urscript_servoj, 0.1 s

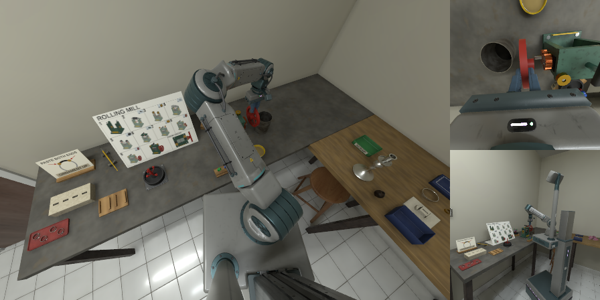R joints -37 61 -73 94 61 73 -70, 601 -63 987, 0 0 -100, -36 93 0, 14. Torso joints 569. Base. Camera -7 145 1565, 53 -4 -85, -8 -100 0
servoj([-0.6386, 1.0611, -1.2763, 1.6482, 1.0633, 1.2749, -1.2210])
rq_move(223)
set_torso([0.569])
set_base([0.000, 0.000, 0.0000])

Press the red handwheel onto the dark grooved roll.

servoj([-0.6260, 1.1004, -1.2342, 1.6668, 1.1065, 1.2259, -1.2431])
rq_move(255)
set_base([0.000, 0.000, 0.0001])
